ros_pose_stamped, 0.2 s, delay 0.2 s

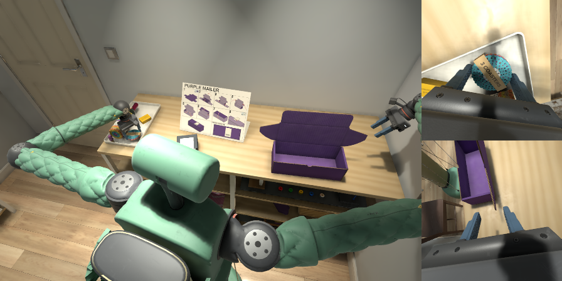R 828 -597 1059, -16 55 -82, 97 24 -3, 50. L 540 672 863, 0 0 -100, -91 41 0, 84. Base. Camera -185 -260 1902, 60 32 -74, 40 -91 -7
right_pose: {position: {x: 0.8276, y: -0.5973, z: 1.0592}, orientation: {x: -0.594, y: -0.747, z: -0.172, w: 0.245}}
right_gripper: {position: 0.0505}
left_pose: {position: {x: 0.5402, y: 0.6723, z: 0.8630}, orientation: {x: -0.543, y: 0.840, z: 0.000, w: 0.000}}
left_gripper: {position: 0.0843}
base: {forward: 0.0000, left: 0.0000, turn_left: 0.000}

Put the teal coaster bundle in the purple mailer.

right_pose: {position: {x: 0.8274, y: -0.5975, z: 1.0593}, orientation: {x: -0.594, y: -0.747, z: -0.172, w: 0.245}}
left_pose: {position: {x: 0.5398, y: 0.6719, z: 0.9105}, orientation: {x: -0.544, y: 0.839, z: 0.000, w: 0.000}}
left_gripper: {position: 0.0808}
